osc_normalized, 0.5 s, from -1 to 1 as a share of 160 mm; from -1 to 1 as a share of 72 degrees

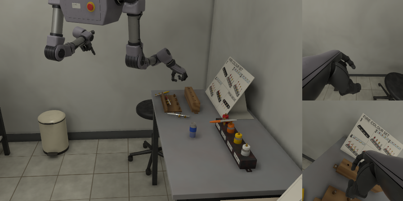R 436 -350 120, 5 0 -100, 42 -91 2, 15, tips 15 24 109, 23 65 110, 5 44 74, -11 40 66, -27 38 60. L 388 300 253, 36 -30 -88, -64 -77 0, 28, tips 15 -17 125, 23 -76 126, 5 -43 74, -11 -40 66, -27 -38 59. Base. Camera -1326 -939 826, 83 37 -42, 42 -91 1

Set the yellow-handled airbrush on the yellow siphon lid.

[0.027, 0.138, -0.095, -0.007, 0.002, 0.281, 0.80, 0.007, 0.035, -0.010, -0.002, -0.024, -0.013, 0.000, 0.005, -0.017, 0.001, 0.000, -0.009, 0.000, 0.000, -0.013, 0.000, 0.000, 0.000, 0.000, 0.000, 0.000, 0.42, 0.000, 0.000, 0.000, 0.000, 0.000, 0.000, 0.000, 0.000, 0.000, 0.000, 0.000, 0.000, 0.000, 0.000, 0.000, 0.000, 0.000, 0.000]
